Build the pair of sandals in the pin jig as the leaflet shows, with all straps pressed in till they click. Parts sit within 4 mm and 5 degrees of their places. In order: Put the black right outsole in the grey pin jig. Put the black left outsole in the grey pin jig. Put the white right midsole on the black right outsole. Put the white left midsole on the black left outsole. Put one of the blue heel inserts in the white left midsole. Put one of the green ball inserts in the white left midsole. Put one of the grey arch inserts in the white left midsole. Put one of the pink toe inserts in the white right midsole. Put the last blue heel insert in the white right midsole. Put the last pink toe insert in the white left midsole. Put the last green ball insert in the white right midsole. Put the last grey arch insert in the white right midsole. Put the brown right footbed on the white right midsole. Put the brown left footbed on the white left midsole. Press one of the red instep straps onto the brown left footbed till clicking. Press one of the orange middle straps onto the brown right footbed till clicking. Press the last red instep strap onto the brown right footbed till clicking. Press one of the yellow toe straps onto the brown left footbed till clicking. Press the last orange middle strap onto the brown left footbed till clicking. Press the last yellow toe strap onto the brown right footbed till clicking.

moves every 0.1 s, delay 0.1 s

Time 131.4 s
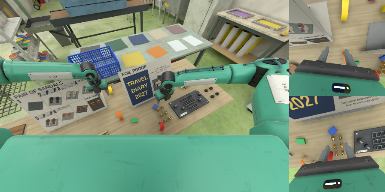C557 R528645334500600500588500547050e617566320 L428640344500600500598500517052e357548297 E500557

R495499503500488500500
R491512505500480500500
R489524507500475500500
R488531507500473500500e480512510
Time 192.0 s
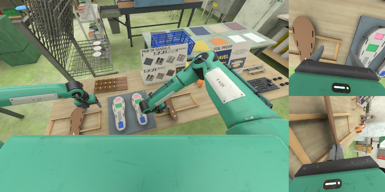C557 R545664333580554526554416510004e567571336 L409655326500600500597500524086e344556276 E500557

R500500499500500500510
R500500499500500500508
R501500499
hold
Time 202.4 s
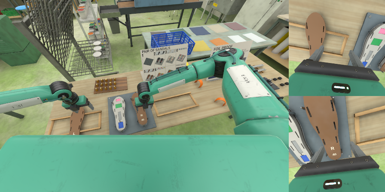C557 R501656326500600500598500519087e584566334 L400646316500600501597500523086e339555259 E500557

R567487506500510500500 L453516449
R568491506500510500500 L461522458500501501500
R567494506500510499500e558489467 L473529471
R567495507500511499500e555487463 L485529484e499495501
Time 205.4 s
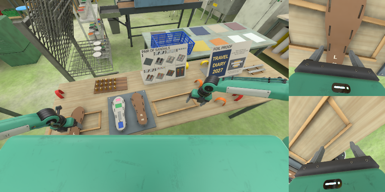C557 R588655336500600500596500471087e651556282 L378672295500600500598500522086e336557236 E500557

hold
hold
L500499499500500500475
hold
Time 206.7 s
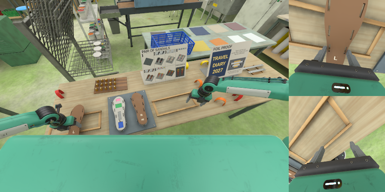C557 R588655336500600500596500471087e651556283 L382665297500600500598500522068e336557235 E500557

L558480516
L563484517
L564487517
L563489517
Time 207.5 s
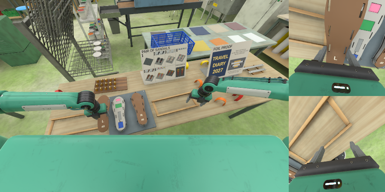C557 R588655336500600500596500471087e651556282 L433654311500600500597500524068e348565283 E500557

L551505513501499500500
L537513509e534514537
L522519505
L509519502500500499500
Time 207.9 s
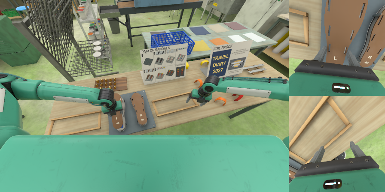C557 R588655335500600500596500471087e650555282 L452657316499600500597501525068e364571305 E500557

L501514500
L498507499
L499502499
hold
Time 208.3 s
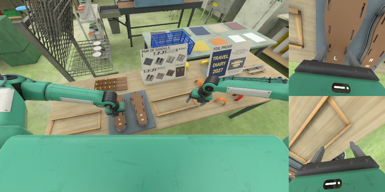C557 R588655335500600500596500471087e651556282 L453663317500600500597500525068e367575307 E500557

hold
hold
L499499499
L498499499
hold
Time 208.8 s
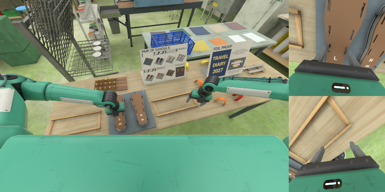C557 R588655335500600500596500471087e651556282 L453663317500600500597500525068e367575307 E500557

hold
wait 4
L499501499500501500500
L499503499
L499504499
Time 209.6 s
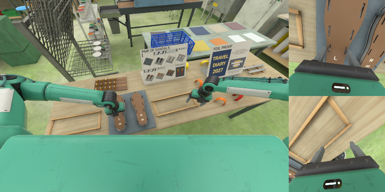C557 R588655335500600500596500471087e651556282 L453663317500600500597500524068e367575307 E500557

L499504499
L500506499
L500509499
L499508499
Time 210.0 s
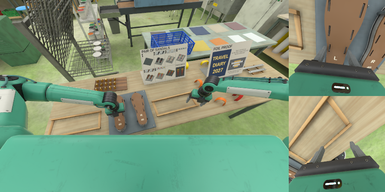C557 R588655335500600500596500471087e651556282 L453665317500600500597500524068e367576307 E500557

L499506499
hold
L499501500
hold
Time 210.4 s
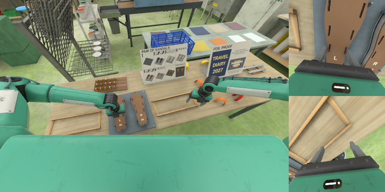C557 R588655335500600500596500471087e651556282 L453668317500600500597500524068e368577307 E500557

hold
L499500500501500500516
hold
hold
L500499499
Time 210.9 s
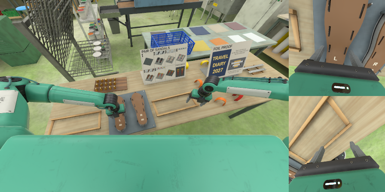C557 R588655335500600500596500471087e651556282 L453668317500600500597500524084e367577307 E500557

L500494498
L500484499
L495476501500498500490
L486472504500495500500
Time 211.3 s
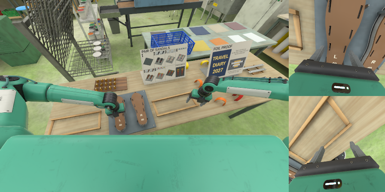C557 R588655335500600500596500471087e651556282 L453664317500600501597500524084e367576307 E500557

L472474509500490500500
L458479515500485500500e469478469
L449484518500482500500e470480464
L445489520500480500500e471483461
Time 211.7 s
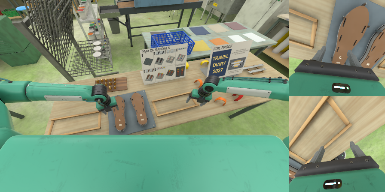C557 R588655335500600500596500471087e651556282 L440654322500600500592500540074e358568298 E500557

L445492520500480500500
L444494520500480500500
L444495520500480500500
L445494521500480501500
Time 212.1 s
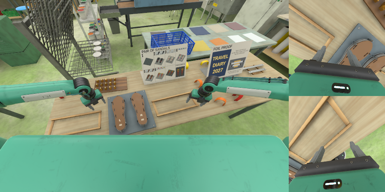C557 R588655336500600500596500471087e651556282 L416651331500600500576500565074e347563282 E500557

L445494520500480501500
L445495520500480500500
L445495520500479500500
L445494520500479501500
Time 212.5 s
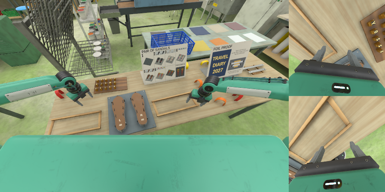C557 R588655336500600500596500471087e651556282 L393649340501600500554500584074e342561270 E500557

L446494520501480501500e498495495
L445494520501480500500
L445494521501480500500
L445495520500480501500
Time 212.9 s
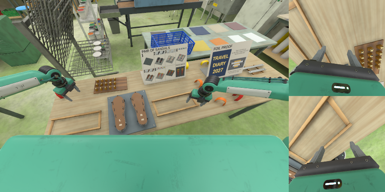C557 R588655336500600500596500471087e651556282 L370646349501600500526500596074e340558266 E500557

L445495520500480501500
L446494520500480500500
L446495520500480500500
L446496520500480501500
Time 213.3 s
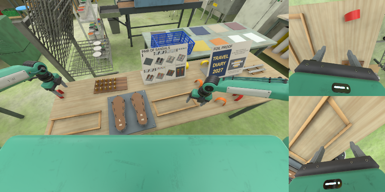C557 R588655336500600500596500471087e651556282 L346645357501600500497500600074e341559268 E500557

L448500520500481501500e510504526
Re500499504 L451505519501482501500e513504529
L460511515501485501500
L474519509500490501500
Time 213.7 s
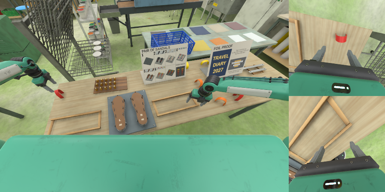C557 R588655335500600500596500471087e651556282 L325646366501600500470500595074e345561277 E500557

L487522505500495501500
L496517502
L500511499
L501504498
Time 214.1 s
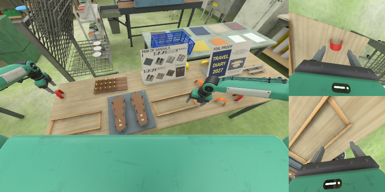C557 R588655335500600500596500471087e651556282 L319654368500600500463500593074e349566285 E500557

hold
L501499499
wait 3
L502498499
hold
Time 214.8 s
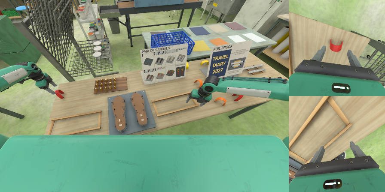C557 R588655335500600500596500471087e651556282 L319655368500600500464500593074e349567285 E500557

L502498499500499500500
hold
hold
L501506498500498500500
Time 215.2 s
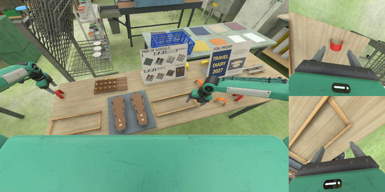C557 R588655335500600500596500471087e651556282 L320655368500600500463500593074e349566285 E500557

L501513497500497500500
L501520497500497500500
L501524498
L501525498500499500500
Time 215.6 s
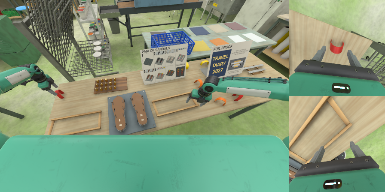C557 R588655335500600500596500471087e651556282 L320660367500600500460500592074e350569286 E500557

L501522498
L501515499
L501509499
hold
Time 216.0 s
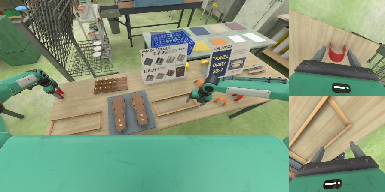C557 R588655335500600500596500471087e651556282 L320670367500600500459500591074e353574289 E500557

hold
hold
L500499499501500500472
hold
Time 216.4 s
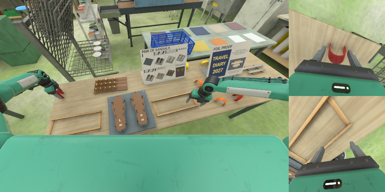C557 R588655335500600500596500471087e651556282 L320671367500600500459500591074e353575290 E500557

L501499499500500500500
hold
L501498499
hold
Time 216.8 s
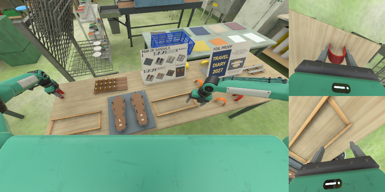C557 R588655335500600500596500471087e651556282 L320671367500600500459500591054e353575289 E500557

hold
hold
L501488499
L504477498500501500500
L514469494500505500500
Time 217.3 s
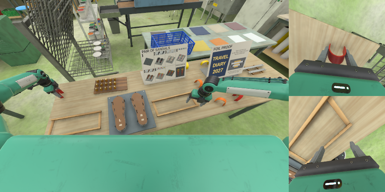C557 R588655335500600500596500471087e651556282 L320668367500600500459500591054e353574289 E500557

L526467489500509500500
L539470484500514500500
L549478481500518500500
L554486480500520499500
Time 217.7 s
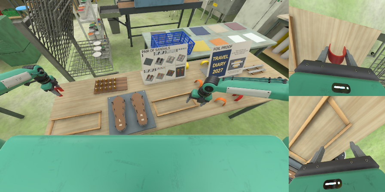C557 R588655335500600500596500471087e651556282 L332656362499600501474499597054e346565279 E500557

L555491479499521499500e493491484
L556494479499521500500e495492488
L556496479500521500500e497496492
L555496479500520499500e498499494
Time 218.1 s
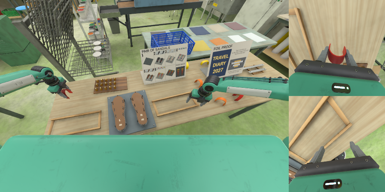C557 R588654335500600500596500471087e651555282 L355652354499600501504500600054e342560270 E500557

L555496479499520499500e500499500
L555496479499520500500e501501503
L555496479500521500500e502500506
L555496479500521499500
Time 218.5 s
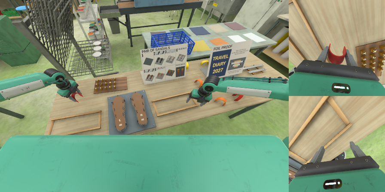C557 R588655336500600500596500471087e651555282 L378651346499600500533500594054e341560268 E500557

L555495479500520499500
L554496479500520500500
L555496479500521500500
L554496480499521499500e510502525
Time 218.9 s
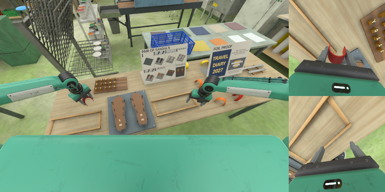C557 R588655336500600500596500471087e651555282 L401650337499600501560500580054e342561272 E500557

L554496480499520499500e513503529
L554496480500520500500e516503533
L554496478500520500500
L555497479500521500500
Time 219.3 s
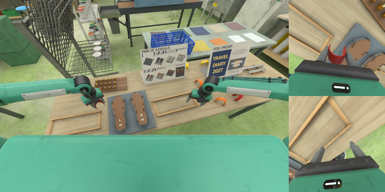C557 R588655336500600500596500471087e651556282 L424649329499600500581500559054e347562283 E500557

L554500479500520499500
L551505481500519499500e530510540
L544509483500517500500e531512537
L532516487500512500500e526513528
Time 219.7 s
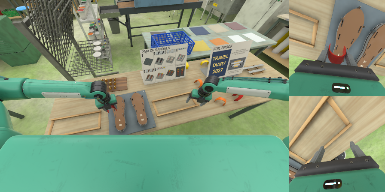C557 R588655335500600500596500471087e651555282 L446650321500600500594500534054e358566299 E500557

L519521491500507499500
L508520496500503499500
L502515498
L499508499
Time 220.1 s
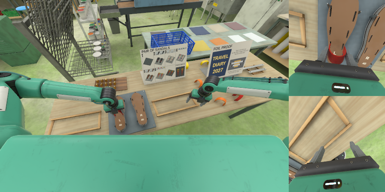C557 R588655335500600500596500471087e651555282 L453658318500600500597500525054e366571307 E500557

hold
hold
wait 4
L498500499
hold
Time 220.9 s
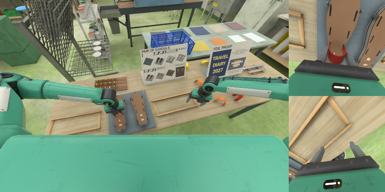C557 R588655335500600500596500471087e651555282 L453659318500600500597500525054e366572307 E500557

hold
L500499499
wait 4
L500500499
L500502498
L500504498
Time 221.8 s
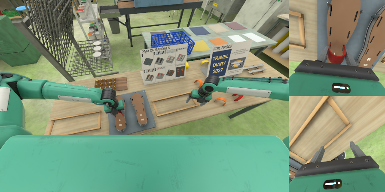C557 R588655335500600500596500471087e651555282 L453659318500600500597500525054e366572307 E500557

L500504499
L500504499
L500504499
L500505499
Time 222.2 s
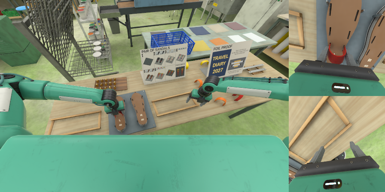C557 R588655335500600500596500471087e651555282 L453661318500600500597500525054e367574307 E500557

L499505499
L499505499
L499505499
L500505499
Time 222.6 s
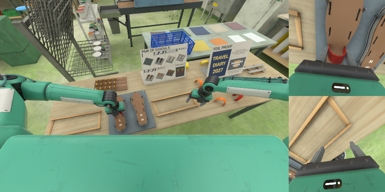C557 R588655335500600500596500471087e651555282 L453664318500600500597500525054e367575307 E500557

L500505499
L499505499
L499506499
L499508499
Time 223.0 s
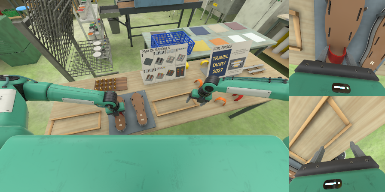C557 R588655336500600500596500471087e651555282 L453665318500600500597500525054e367576307 E500557

L499510499
L499513499
L499515499
L499500500
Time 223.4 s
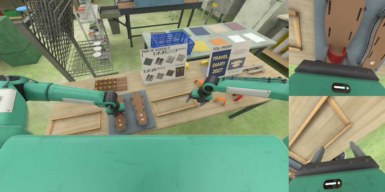C557 R588655336500600500596500471087e650556283 L453666319500600500597500525054e367576308 E500557

hold
hold
L500499499
hold
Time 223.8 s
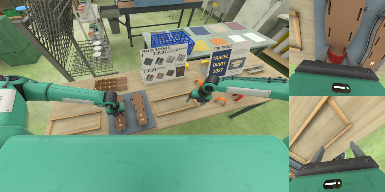C557 R588655336500600500596500471087e651555282 L453665318500600500597500525054e367576307 E500557

hold
L500499499500500500511
hold
hold
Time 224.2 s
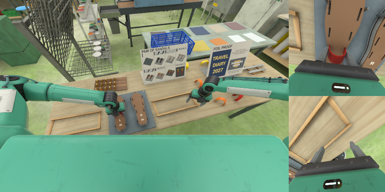C557 R588655335500600500596500471087e651555282 L453666318500600500597500525058e367576307 E500557

hold
R500494499 L499494499
R501485499 L499483499
R509478501500502500500 L499471499
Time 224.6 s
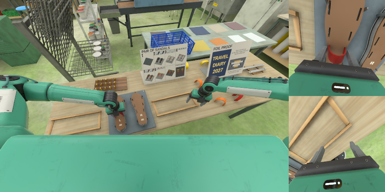C557 R588654335500600500596500471087e651555282 L453665318500600500597500525065e367576307 E500557

R524476505500504500500 L500461498
R541481508500507500500 L498461500500497500516
R555488511500509500500e510498472 L495467505500490500500
R563494514500510500500e508498476 L490476511500481500522
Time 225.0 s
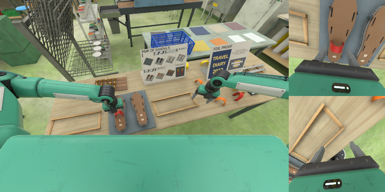C557 R598646338500600500594500466087e655553273 L453651318500600500596500526076e365569306 E500557

R565498515500510500500e505498482 L484484516500472500500
R565502515500511500500 L480491519500465500500
R564504514501511499500 L480497519500463500500e490496489
R562506513501510499500 L480500520500463500500
